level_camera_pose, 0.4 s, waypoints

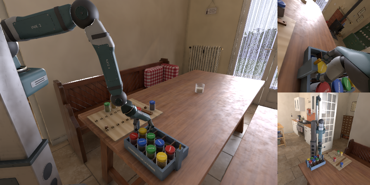R 13 483 619, 0 100 0, 99 0 10, 40, tips 14 18 125, 24 72 126, 7 72 125. Base. Camera 1303, -1 39 92, 100 2 0
R503621405500600500599500510040t500500500i500500500m500500500 B500500500

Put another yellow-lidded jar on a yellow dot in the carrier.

R503621405500600500599500511049t500494500i500506500m500506500
